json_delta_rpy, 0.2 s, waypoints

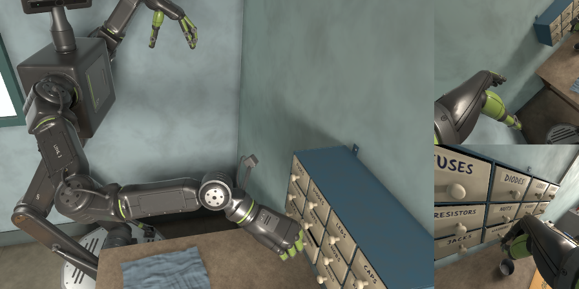R 664 -515 286, 43 16 -89, 76 -59 26, 0, tips 15 38 123, 18 49 124, 6 44 68, -10 41 60, -21 40 55. L 358 -53 588, 0 0 -100, -100 0 0, 96, tips 15 12 123, 21 -106 124, 4 -106 125, -13 -107 122, -28 -104 102. Camera 505 -990 866, -2 83 -55, 100 2 0

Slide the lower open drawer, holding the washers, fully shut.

{"right": {"position": {"x": 7.4, "y": 3.3, "z": 0.4}, "rotation": {"roll": -0.1, "pitch": -0.1, "yaw": 0.1}, "thumb": {"thumb_x": 0.8, "thumb_y": 3.7, "thumb_z": -0.3}, "index": {"index_x": 0.2, "index_y": 0.6, "index_z": 0.9}, "middle": {"middle_x": 0.0, "middle_y": 0.1, "middle_z": 0.0}, "ring": {"ring_x": -0.2, "ring_y": -0.7, "ring_z": 0.7}, "little": {"little_x": 0.9, "little_y": 0.3, "little_z": 0.5}}, "left": {"position": {"x": -0.9, "y": -0.7, "z": 0.1}, "rotation": {"roll": 0.0, "pitch": 0.0, "yaw": -0.1}}}
